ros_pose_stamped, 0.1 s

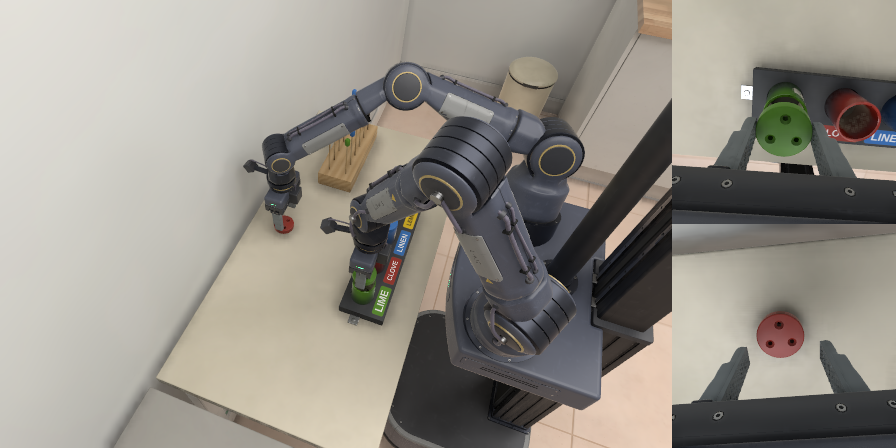R 620 -25 54, -1 0 -100, 0 -100 0, 70. L 361 110 130, 0 0 -100, 1 -100 0, 53. Base. Camera 252 635 1023, 19 -56 -80, -94 -35 2
right_pose: {position: {x: 0.6202, y: -0.0248, z: 0.0541}, orientation: {x: -1.000, y: 0.000, z: 0.003, w: 0.001}}
right_gripper: {position: 0.0695}
left_pose: {position: {x: 0.3612, y: 0.1101, z: 0.1298}, orientation: {x: -1.000, y: -0.006, z: -0.001, w: 0.001}}
left_gripper: {position: 0.0530}
base: {forward: 0.0000, left: 0.0000, turn_left: 0.000}

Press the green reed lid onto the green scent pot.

right_pose: {position: {x: 0.6252, y: -0.0229, z: 0.0442}, orientation: {x: -1.000, y: 0.000, z: -0.001, w: 0.000}}
left_pose: {position: {x: 0.3603, y: 0.1080, z: 0.1201}, orientation: {x: -1.000, y: -0.001, z: 0.000, w: 0.000}}
left_gripper: {position: 0.0432}
base: {forward: -0.0002, left: -0.0001, turn_left: 0.000}
